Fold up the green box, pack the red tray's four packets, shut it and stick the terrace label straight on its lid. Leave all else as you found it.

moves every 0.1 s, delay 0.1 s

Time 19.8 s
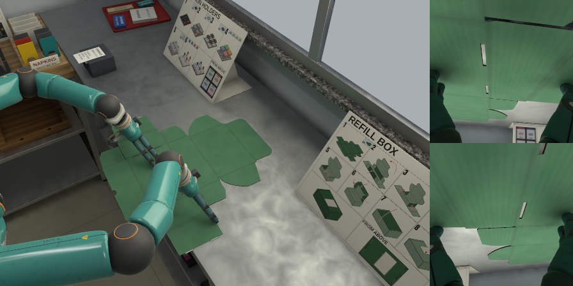C546 R488732419528593523445496584126t500400627i512599631m488599631e461655336 L441731473534592516448504586126t500601627i512400630m488401631e353676494

R499504489501499503500 L489504480496498500500t500493505
R499505491501499502500 L492504485497498500500
R499505493501499502500 L494505489497498500500
Rt500503502 L497504493t500493505
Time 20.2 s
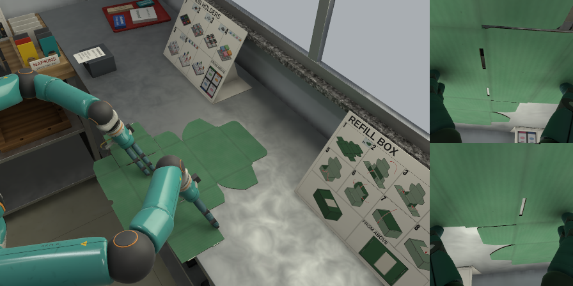C546 R488732415526594523444496583126t500400628i512599631m488599631e462655332 L437731465532593515447504585126t500600627i512400630m488401631e353677493

L498504496497499499500
Li500499500
hold
R499504498t500502501i500499500m500499500 Li500503502m500501501
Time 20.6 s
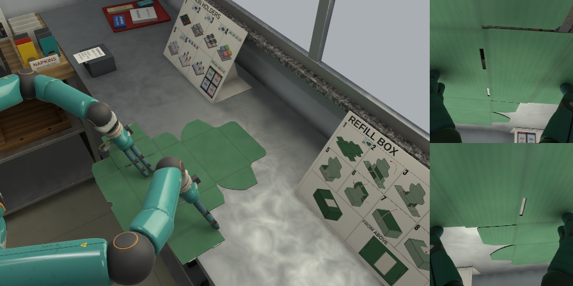C546 R488732414526594523443496582126t500400627i512599631m488599631e462654331 L436731464532594515446504584126t500601627i512400630m488401631e353677493

R499501499t500503503i500498502m500498502 L499502499t500495504m500503502
R498498501t500506505i500495503m500495503 L498498500t500490507i500508505m500508505
R497492503t500512509i500491506m500491506 L498492502t500483511i500512508m500513508
R495487505t500514509i500490506m500490506 L497487503t500479512i500515509m500516509
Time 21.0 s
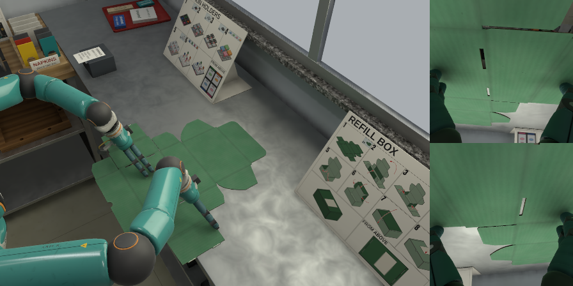C546 R487732414525594523443495582126t500401628i512597633m488597633e462654331 L436731464531594515446505584126t500599628i512403632m488404633e353677493

R493487505499500502500t500518510i500486507m500486507 L498486505497499498500t500481511i500514508m500515508
R491490503497500503500t500517509i500485507m500485507 L500487508496498497500t500484508i500515506m500514506
R490493503496500504500t500494498i500498502m500498502e498491508 L503491510494497496500t500488507i500512505m500512505
R490495502495501505500t500497501i500497503m500497503 L505494511492496495500t500509498i500503503m500500502
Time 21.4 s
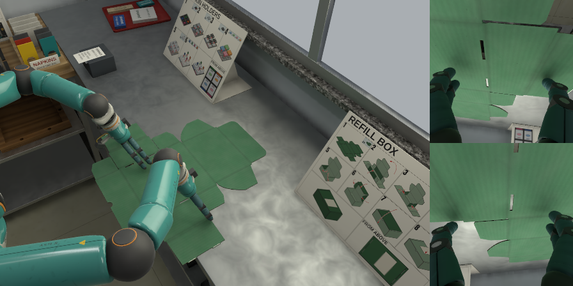C546 R484727416523595522444495583126t500420640i512582641m488582641e462652332 L435725466534593512445509583126t500577641i512419642m488422642e350675495

R489496502494501506500t500501503i500497504m500497504 L506496512491496494500t500505501i500502503m500501503
R488497502494500506500t500510506i500494504m500494504 L506497512491496494500t500509497i500510504m500508503
R489496501494500505500t500512505i500491504m500491504 L507496513491496494500t500495502i500518504m500517504
R488496501494500505500t500506503i500495502m500495502 L507497512490496495500t500492503i500503501m500504501
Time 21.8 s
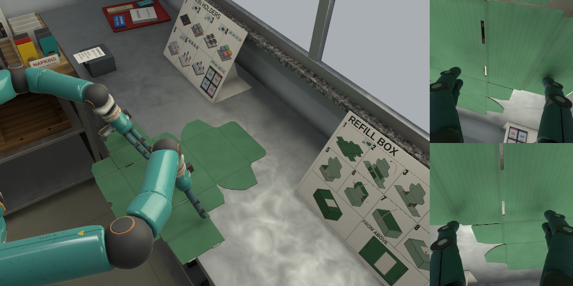C546 R480725417516598514445497583126t500420643i512578644m488578644e461650337 L438723470541591502442524578126t500580643i512426646m488426646e345675497

R489496502495501505500t500499500 L506497512490496495500t500484503i500502499m500503499
R490498502495501505500t500505501i500494501m500494501 L506499512490496495500i500505498m500505498
R492505502496500504500t500509500i500494500m500494500 L508500512489496494500t500485502i500509499m500509499
R495511501497500503500t500510500 L508500512489496494500t500489500i500510499m500511499
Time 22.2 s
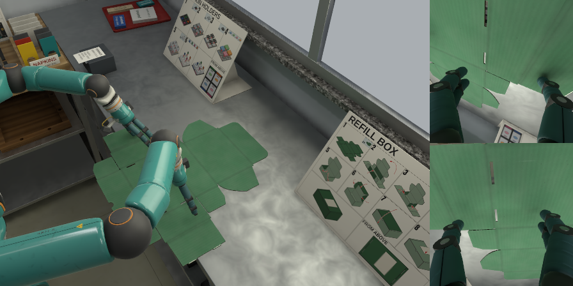C546 R475723417509599506446500584126t500425645i512573646m488573646e460649342 L440720475547588493439538570117t500569645i512436647m488436647e341676498

R498517500t500503500i500496500m500496500 L507500512489496494500t500490500i500504500m500505500
R500520500t500502500i500497500m500497500 L507499512489496495500t500493500i500508500m500508500
R500517500t500503502i500495501m500495501 L507498512489497495500t500494500i500505500
R500516499t500513503i500489502m500489502 L507498512489497495500t500493500i500509500m500509500
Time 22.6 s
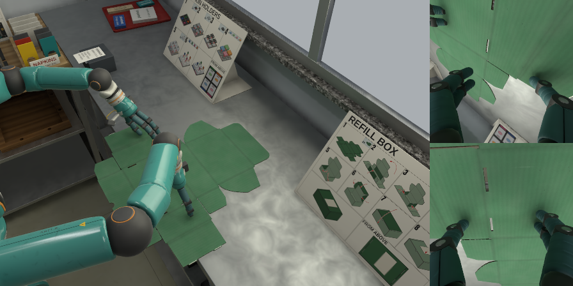C546 R473728418506600504446500584117t500433645i512567646m488566647e459653344 L444719480554582482438553558095t500557645i512445647m488446646e338678498

Rt500522503i500482503m500484502 L508499512489496495500t500492500i500512500m500511500
Rt500520503i500484503m500488502 L509498512489496496500t500492500i500512500m500512500
Rt500517502i500486502m500491501 L509498513489497496500t500492500i500512500m500512500
Rt500512502i500490502m500496501 L509497513489497496500t500493500i500512500m500507500
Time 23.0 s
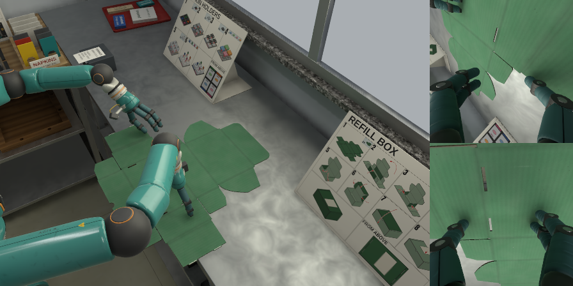C546 R473728418506600504446500584111t500434646i512565646m488559648e459653344 L447718485560575472440565546075t500549645i512457647m488457646e337681498

Rt500509501i500493501m500498500 L509502513490498496500t500493500i500505500m500505500
Rt500507501i500495501m500501500 L510507513492498495500t500492500i500505500m500505500
Rt500505501i500496501m500502500 L510513511494499495500t500498500m500502500
Rt500503501m500502500 L510516508496499496500t500492499i500509499m500508499e506510495
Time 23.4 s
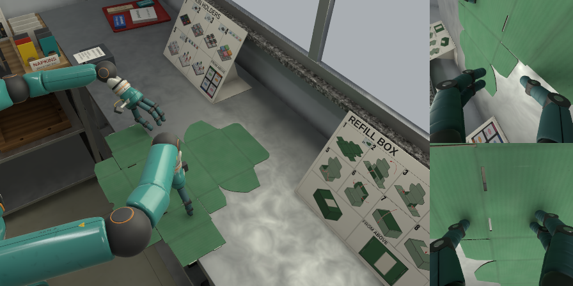C546 R473728418506600504445500584110t500435645i512565646m488559647e459653344 L450718490566566464443575533058t500540645i512466647m488465647e339685496

Ri500497501m500503500 L508514505498500497500t500497500i500502500m500502500e504507497
Rt500502501 L505510502t500495500
Ri500498501 L504507500t500496500i500502500m500503500
Rt500501501m500504500 Lt500501501i500498500m500499500
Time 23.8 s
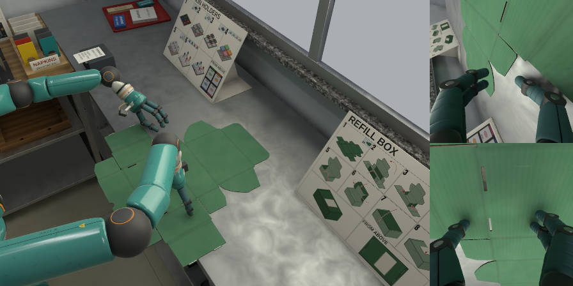C546 R473728418506600504445500584110t500435645i512565646m488559647e460653344 L453722492569561462447579530045t500531644i512470646m488469646e341689494

hold
Lt500505502
Lt500506502
L503503499t500507502
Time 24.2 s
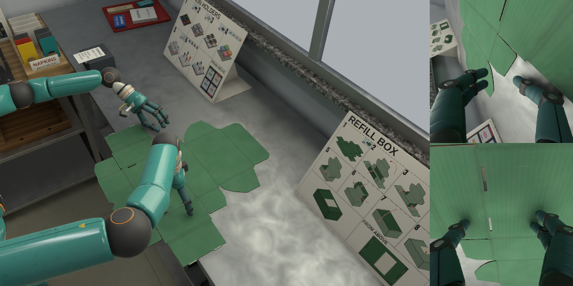C546 R473728418506600504445500584110t500435645i512565646m488559647e460653344 L453723492569561462446579530043t500529645i512469646m488469646e341689494

L505503497
L507504494t500507501
Ri500499501 L509504492t500507501
L510504492t500508501
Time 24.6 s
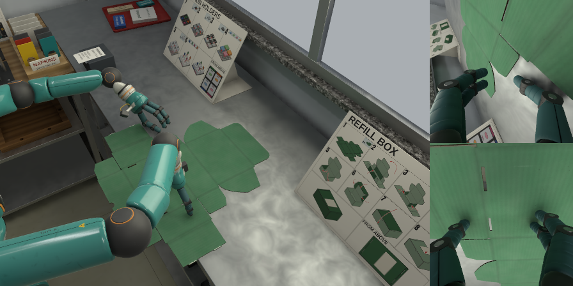C546 R473728418507600504445500584110t500435645i512565646m488559647e460653344 L454722491569561462447579530044t500530645i512469646m488469646e342689494

L510504492500501501500
Rm500503499 L510505492t500508501
L510505492499501500500
L508505493499501500500
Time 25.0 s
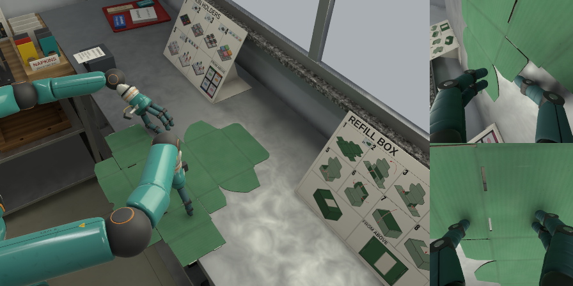C546 R473728418506600504445500584112t500435645i512565646m488563647e460653344 L458722488569562461447579531046t500531645i512469646m488469646e345689493

L507505493
Rt500501500 L506504495
L505500496
L504494496t500503501
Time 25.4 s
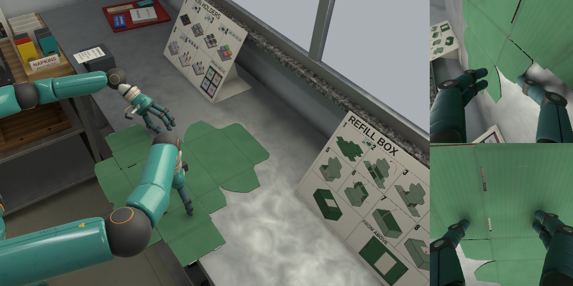C546 R473728418506600504446500584113t500434645i512564646m488563647e460653344 L459721487568562461446578531050t500535645i512469646m488469646e347688492

L504489496t500501501
L505484494499500500500t500497500
L507482491t500494500
L510484487500501502500t500491500
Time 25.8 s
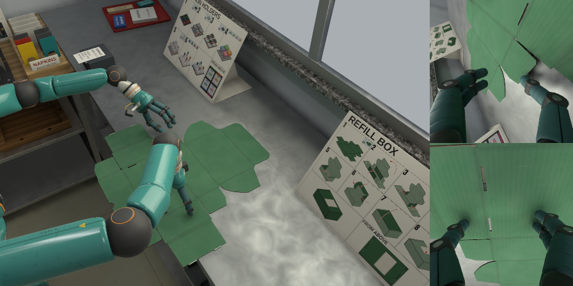C546 R473728418506600504446500584113t500434645i512565646m488563647e460653344 L460717486568562461446578531056t500542646i512469646m488469646e347686493

L513487481501501504500t500489499
L519491473502501505500t500487499
L523497468502500506500t500489499
L525505464502499508500t500494500e528490487
